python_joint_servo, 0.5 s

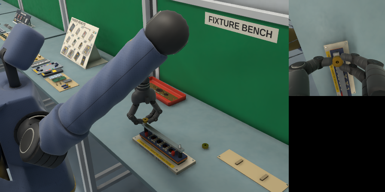R joints 139 27 -123 132 -56 27 -161, 543 -84 101, 0 0 -100, 99 -14 0, 17, tips 0 -22 158, 15 18 160, -15 17 160. Torso joints 465. Base. Camera -38 -1177 927, 41 77 -49, 87 -50 -5
arm.servo_j([2.432, 0.466, -2.147, 2.305, -0.972, 0.473, -2.813])
arm.gripper.move(0.017)
arm.move_thumb(0.000, -0.022, 0.158)
arm.move_index(0.015, 0.018, 0.160)
arm.move_middle(-0.015, 0.017, 0.160)
torso.move(0.465)
base.move(0.000, 0.000, 0.000)

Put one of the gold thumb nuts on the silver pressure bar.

arm.servo_j([2.422, 0.464, -2.148, 2.310, -0.969, 0.459, -2.808])
arm.gripper.move(0.002)
arm.move_thumb(0.000, -0.017, 0.156)
arm.move_index(0.015, 0.013, 0.158)
arm.move_middle(-0.015, 0.014, 0.158)
